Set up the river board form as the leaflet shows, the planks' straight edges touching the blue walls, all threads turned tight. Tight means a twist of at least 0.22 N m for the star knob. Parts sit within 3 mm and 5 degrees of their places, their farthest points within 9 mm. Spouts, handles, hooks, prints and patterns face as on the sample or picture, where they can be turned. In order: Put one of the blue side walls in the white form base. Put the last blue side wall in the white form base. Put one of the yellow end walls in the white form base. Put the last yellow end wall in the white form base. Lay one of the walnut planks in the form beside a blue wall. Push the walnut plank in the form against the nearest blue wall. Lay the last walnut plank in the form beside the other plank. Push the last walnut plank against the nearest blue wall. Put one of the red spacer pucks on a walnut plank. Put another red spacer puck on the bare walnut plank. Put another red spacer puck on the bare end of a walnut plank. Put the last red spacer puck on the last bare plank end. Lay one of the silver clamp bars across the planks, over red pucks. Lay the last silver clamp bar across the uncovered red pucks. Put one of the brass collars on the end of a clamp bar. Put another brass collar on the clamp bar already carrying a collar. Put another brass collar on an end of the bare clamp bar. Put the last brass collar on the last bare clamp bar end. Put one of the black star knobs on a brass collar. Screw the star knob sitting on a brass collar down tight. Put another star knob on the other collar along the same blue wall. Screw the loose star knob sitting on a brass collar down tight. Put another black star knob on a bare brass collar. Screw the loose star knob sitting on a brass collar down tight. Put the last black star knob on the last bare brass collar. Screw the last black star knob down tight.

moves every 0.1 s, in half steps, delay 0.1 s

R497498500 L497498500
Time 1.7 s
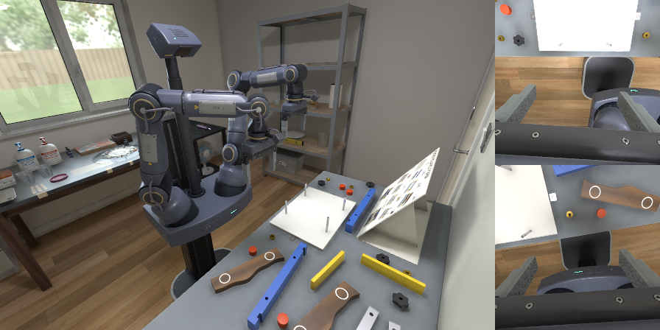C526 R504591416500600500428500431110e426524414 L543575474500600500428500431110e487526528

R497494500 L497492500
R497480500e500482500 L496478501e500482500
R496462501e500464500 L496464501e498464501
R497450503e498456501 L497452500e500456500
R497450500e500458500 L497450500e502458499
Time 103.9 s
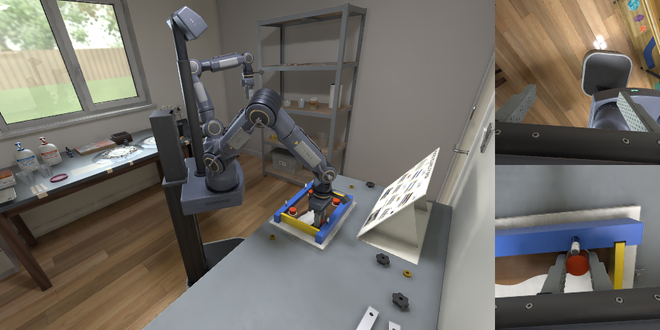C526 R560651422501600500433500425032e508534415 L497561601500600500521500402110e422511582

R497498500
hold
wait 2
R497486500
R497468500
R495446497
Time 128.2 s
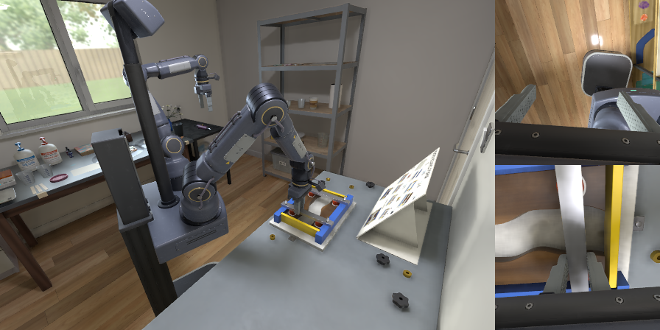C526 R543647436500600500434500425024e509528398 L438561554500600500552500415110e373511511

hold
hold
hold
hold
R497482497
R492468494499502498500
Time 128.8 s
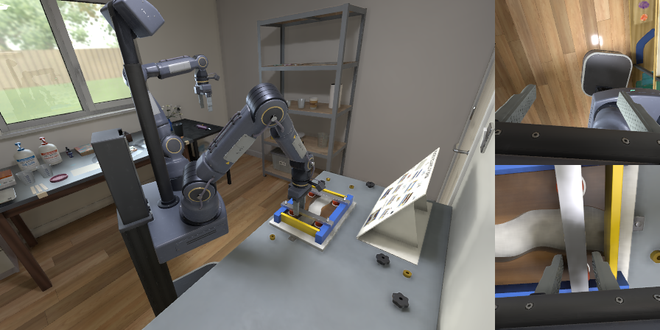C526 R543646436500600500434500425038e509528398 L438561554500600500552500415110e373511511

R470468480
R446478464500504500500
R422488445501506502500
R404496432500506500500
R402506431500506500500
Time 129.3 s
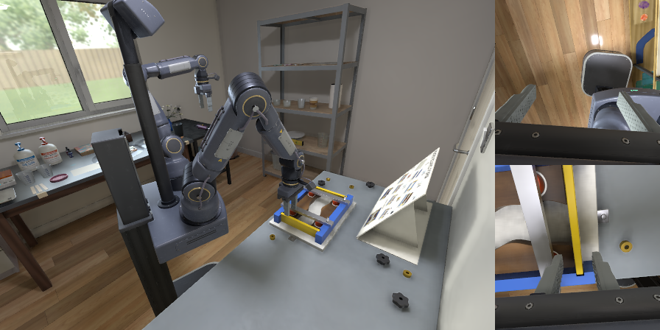C526 R527641425501600500431501427038e494519392 L438561554500600500552500415110e373511511

R417520442500506500500
R440544459e509508492
R464564476498502501500e550528507
R485560489e559530521
R495542497e546524524
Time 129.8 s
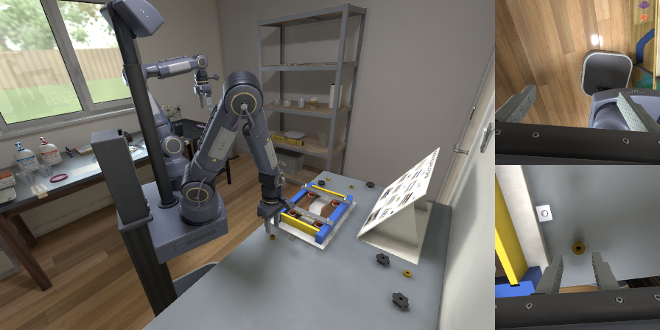C526 R513653415500600500429500430038e498521392 L438561554500600500552500415110e373511512

R497520500500500500500e524512516
hold
hold
hold
hold
R499508498
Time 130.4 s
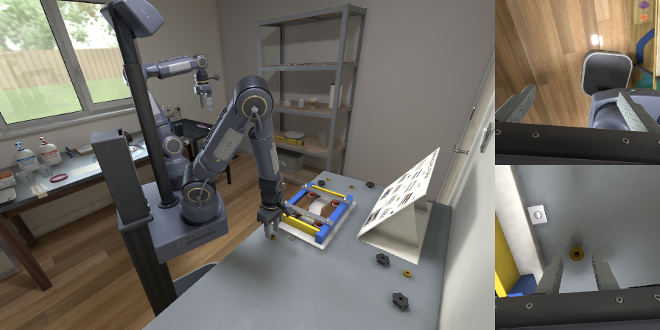C526 R513656415500600500429500430038e501523394 L438561554500600500552500415110e373511512

R499518498
R502520499
R502518499500500500462
R499512498
R499506498
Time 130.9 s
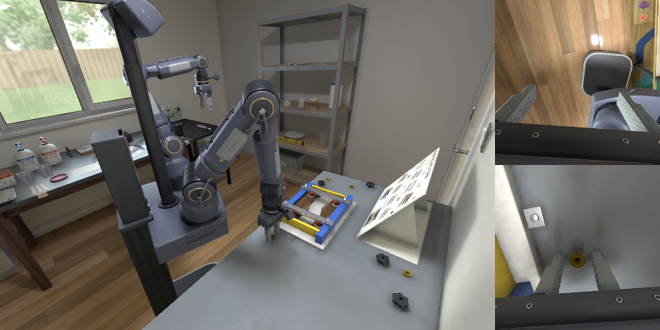C526 R513660415500600500429500430029e506526398 L438561554500600500552500415110e373511512

hold
hold
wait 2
R498488501
R498470501
R501442502500502500500
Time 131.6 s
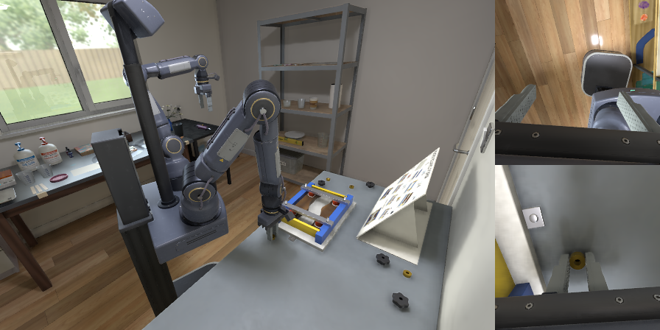C526 R513659415500600500429500430020e503524395 L438561554500600500552500415110e374511512

R504418507
R509406516
R515408527
R522428542
R532454560
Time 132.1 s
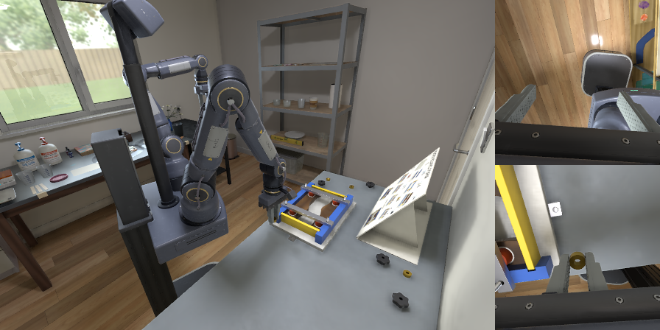C526 R517635421500600500428500430020e483514388 L438561554500600500552500415110e374511512

R544478578
R552494590
R549502587
R541506573
R526510549e541522523
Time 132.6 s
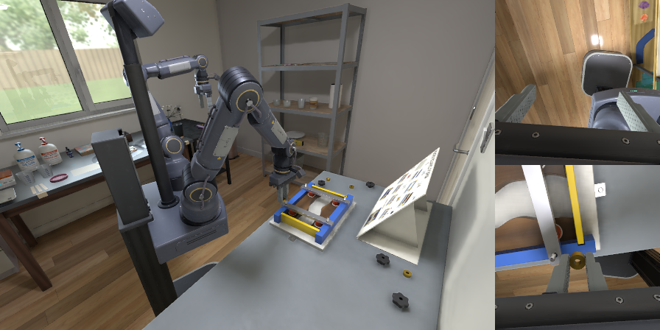C526 R529633442500600499428499430020e498519398 L438561554500600500552500415110e373511512

R513514525
R504516507
R501514502
R499508498
hold
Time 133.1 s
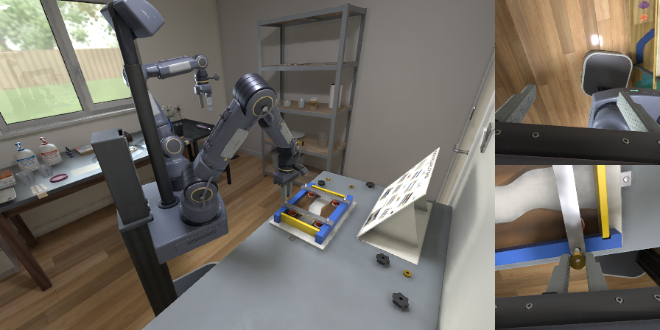C526 R532637447500600500428500430020e502522400 L438561554500600500552500415110e373511511

hold
hold
R499500498
R500504500
R500506500
R499508498
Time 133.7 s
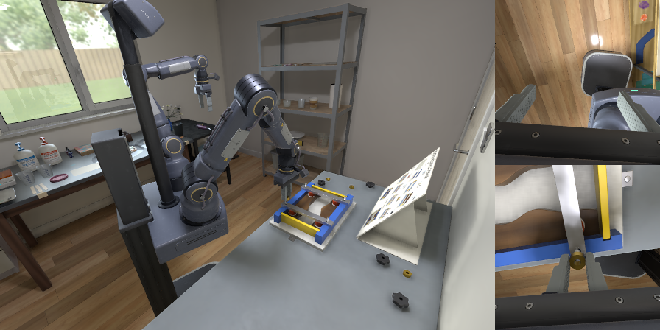C526 R532638447500600500428500430020e503523401 L438561554500600500552500415110e373511512

R497510497
R499512498
R499508498
hold
hold
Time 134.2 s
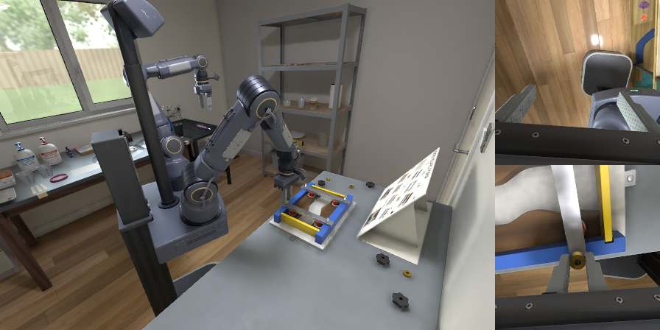C526 R532640447500600500428500430020e504524401 L438561554500600500552500415110e373511512

R499508498
R499518498
R497518500
R497512500502500499515
hold
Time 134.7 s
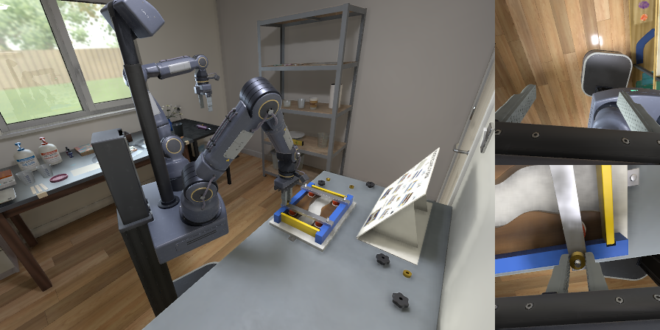C526 R532644447500600500429500430020e506525403 L438561554500600500552500415110e373511512

R499500498500500500500
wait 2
R499498498
hold
R499498498
hold
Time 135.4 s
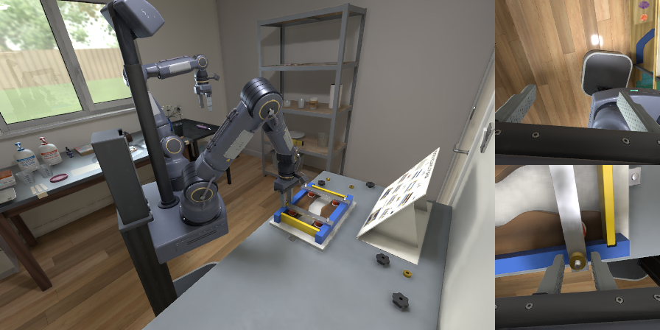C526 R532644447500600500429500430035e506525403 L438561554500600500552500415110e373511511

R499496498
R500484497
R503470495500498500505
R517456480500492497500
R534452463502486496500
R556464440500478494500
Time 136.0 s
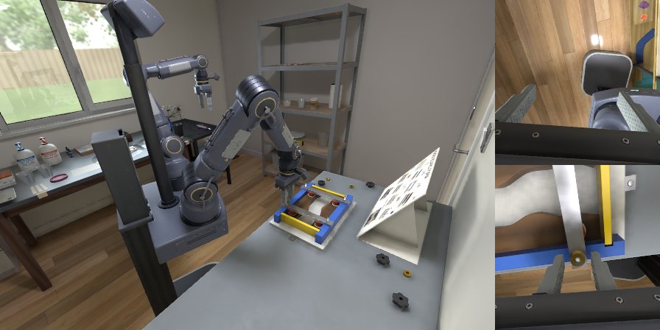C526 R535637444501600500432501427035e501522397 L438561554500600500552500415110e373511511

R575482424500470494500
R584492416501468492500
R587496411501466492500e509518458
R586498412498466491500e515524459
R584500414498466491500
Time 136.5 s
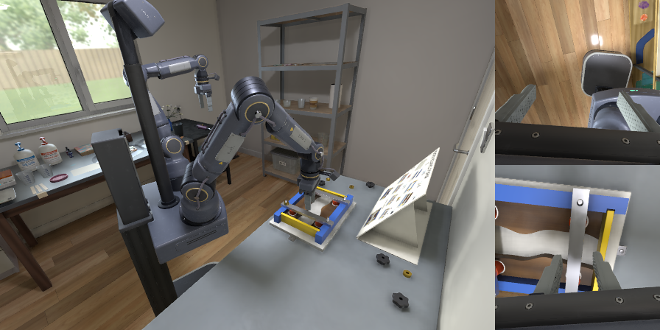C526 R556633422507600503455506411040e502526386 L438561554500600500552500415110e374511512

R585498415499466490500
R588498412498466488500
R585498415497468490500
R585498415497468490500
R587500417497466490500
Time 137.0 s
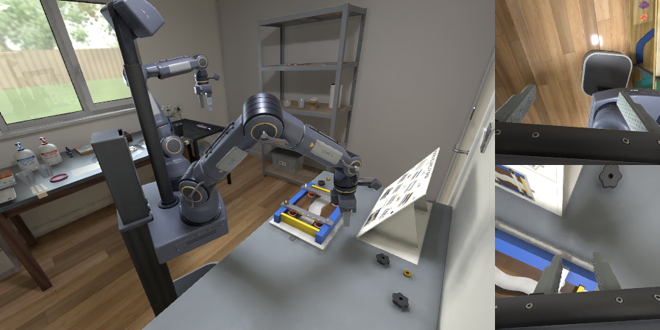C526 R581633399515599504485506401040e508536377 L438561554500600500552500415110e373511512

R589502417495466488500e536564465
R591506418495468488500
R588514421494470490500
R583532430495474491500
R571550445495478491500
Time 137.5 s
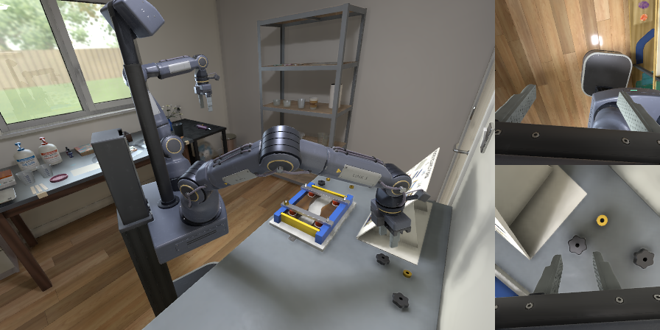C526 R606636376522597506516503401040e520557371 L438561554500600500552500415110e373511511

R547570466496486493500
R524580482499492496500
R509562492
R503538497
R500516503499500498500
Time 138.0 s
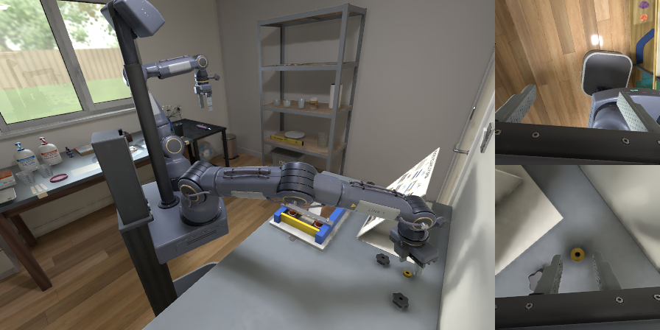C526 R615654369525597508525501403040e526574372 L439561554500600500552500415110e373511511

R497504503
hold
hold
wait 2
R497496503
R498496504
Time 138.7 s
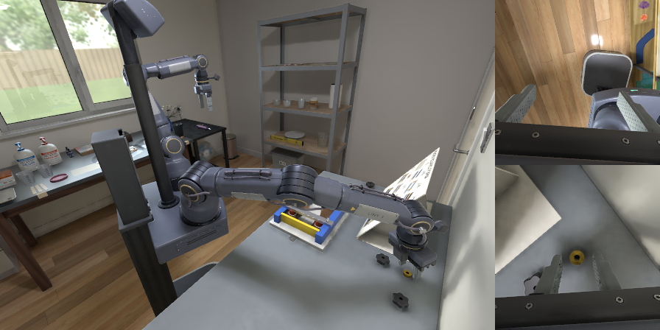C526 R615655369525597507525501403040e526574372 L438561554500600500552500415110e373511511

hold
hold
hold
R497506500
R497514500499500498500
R497518500
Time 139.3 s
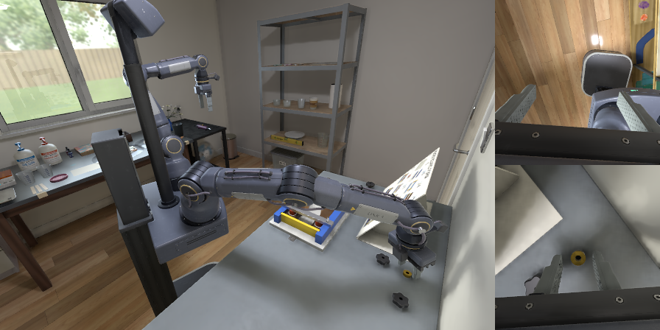C526 R615657369525597507525500403040e526575372 L438561554500600500552500415110e373511511

R496516501500500500460
R497510500
R497506500
hold
hold
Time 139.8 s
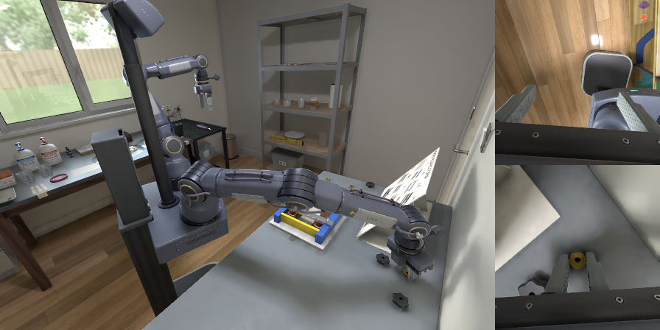C526 R615660369525597507525500403020e527577372 L438561554500600500552500415110e373511511

hold
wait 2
R497484503
R495466504
R492438506
R488414510
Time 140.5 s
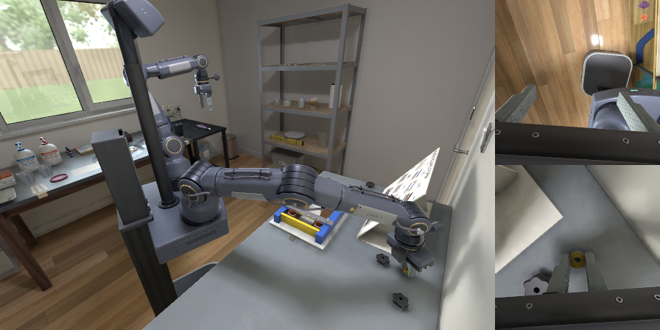C526 R614653370525597507525500403019e525572372 L439561554500600500552500415110e373511511

R477400519e474428493
R466400531e464418494
R448420547e456410498
R432442565e451410504
R423468573e452422509
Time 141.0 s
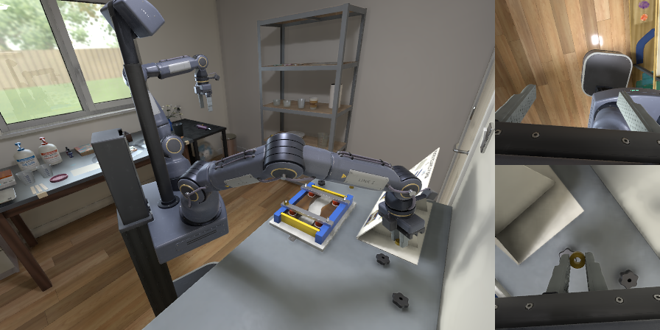C526 R603631380525597506525500403019e515548371 L438561554500600500552500415110e373511511

R416484581e453428513
R413496583e459438519
R414498581e461446522
R415500579e465452524
R415500579e469458526
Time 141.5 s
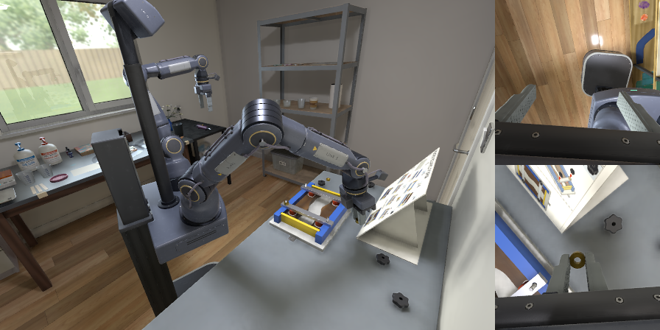C526 R579630405526596507525500403019e503531376 L438561554500600500552500415110e374511512

R424508572
R437514558
R457520539
R477520519
R488518507
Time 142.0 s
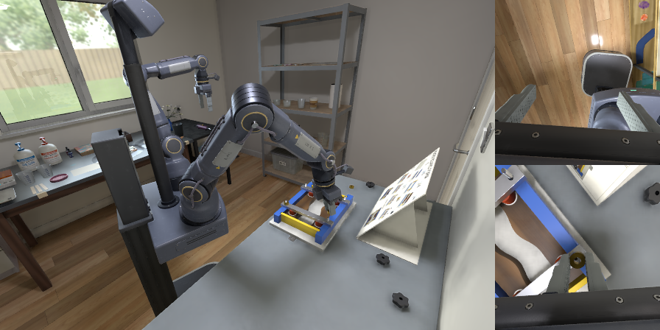C526 R567634416525597507525500403019e500527382 L438561554500600500552500415110e374511512

R496514501
hold
hold
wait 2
R499500498
hold
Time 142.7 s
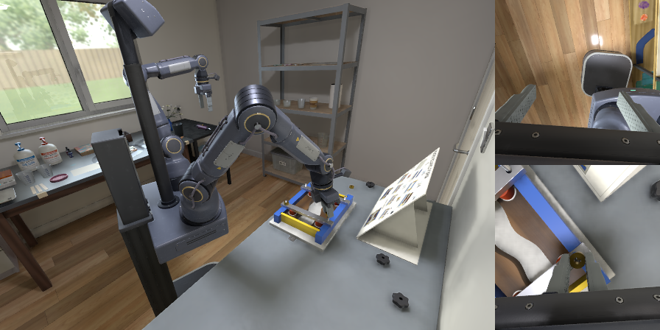C526 R566636416525597507525500403019e501527382 L438561554500600500552500415110e373511512

hold
R499498498
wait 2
R496502498
R496506498
R497508497
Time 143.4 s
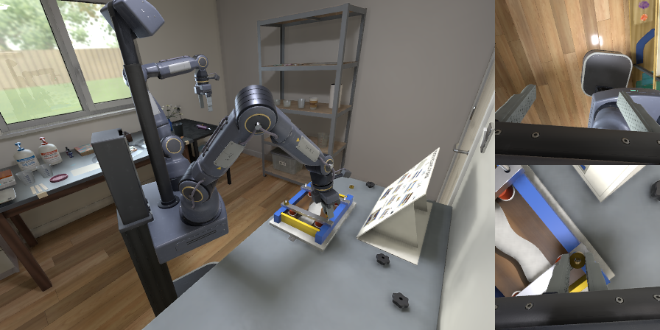C526 R566637416525597507525500403019e502528382 L438561554500600500552500415110e373511512

R499508498
R497508500
R498510501
hold
hold
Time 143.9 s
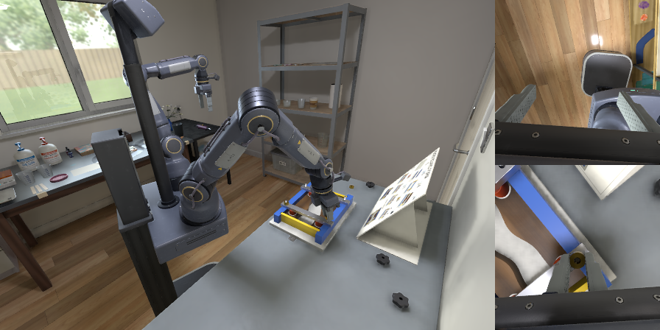C526 R566640416525597507525500403019e504529382 L438561554500600500552500415110e373511512

hold
R497508500
R497518500
R499518498
R499510498502500499515
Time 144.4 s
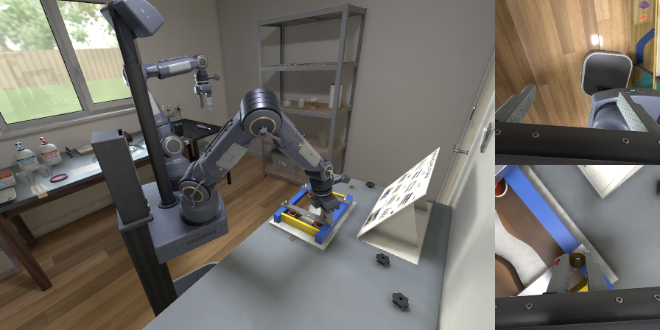C526 R566643416525597507525500403019e505530383 L438561554500600500552500415110e373511512

hold
hold
hold
hold
hold
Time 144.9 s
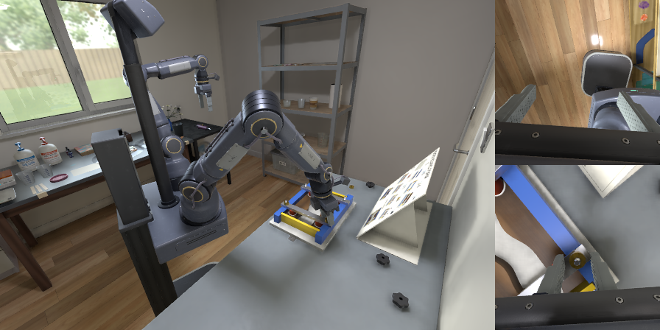C526 R566643416525596507525501403034e505530382 L438561554500600500552500415110e373511512

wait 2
R497482500
R496464498498500501500
R490454498497500505500
R483454499496500511500
R470466499494500524500
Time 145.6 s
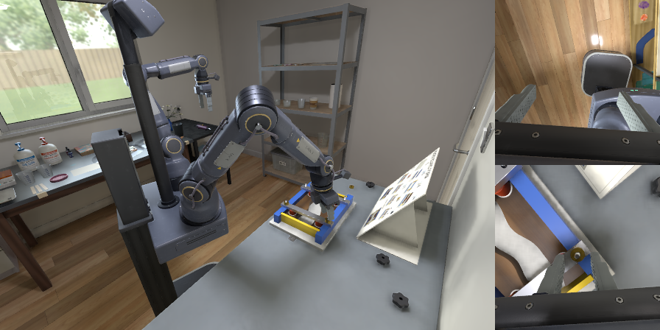C526 R565635416521598505525500403034e501527382 L438561554500600500552500415110e373511512

R461478497493500532500
R463486497492500528500
R473492496493500519500
R487496498498500510500
hold
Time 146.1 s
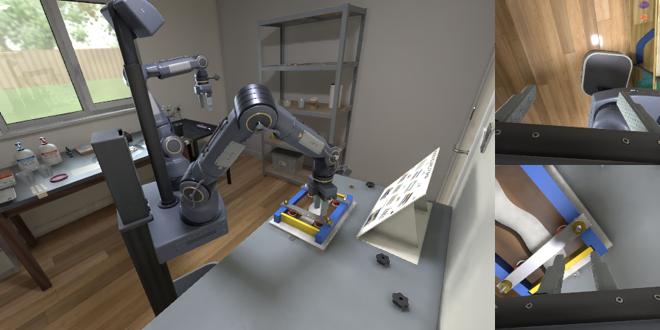C526 R557631415500600500525500403034e502527383 L438561554500600500552500415110e373511512

hold
R497498500
hold
B504502501
B510506502
B518510503
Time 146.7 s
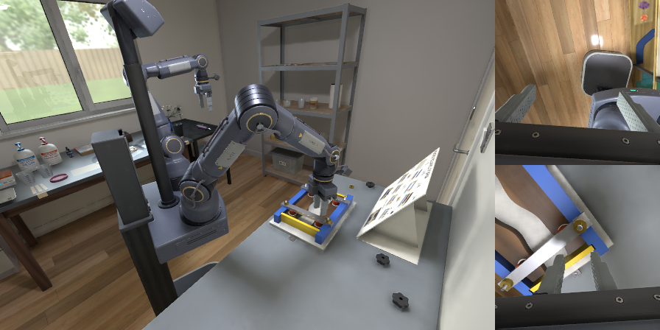C526 R558631417500600500525500403034e503527385 L439560556500600500552500415110e374511513

B525514504
B531517505
B537521507
B543524508
B548527508
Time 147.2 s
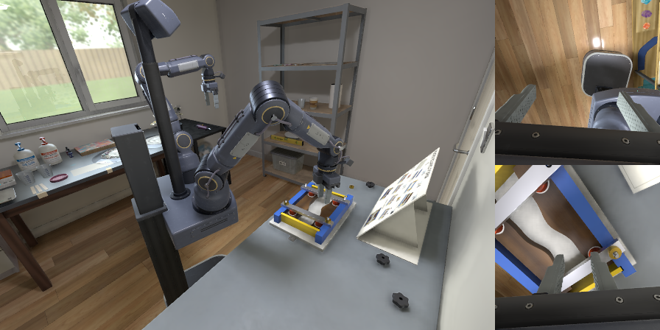C526 R569631439500600500527500404034e515527405 L447560575500600500554500416110e383511531

B552529509
B555531510
B557533510
B559534510
B560534511
